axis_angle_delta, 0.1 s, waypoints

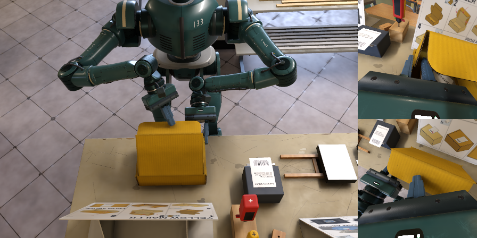R 472 -43 204, 47 34 -82, 59 -81 1, 0. L 505 62 131, 92 2 -38, 3 -100 1, 22. Base. Camera 1124 22 1090, -60 -3 -80, 0 100 -4

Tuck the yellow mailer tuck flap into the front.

right position: 0.1 0.1 -0.2; rotation: 0.49 0.87 0.04 0.6
left position: -0.1 0.0 0.0; rotation: -0.15 0.98 0.09 0.7
base: 0.0 0.1 0.0
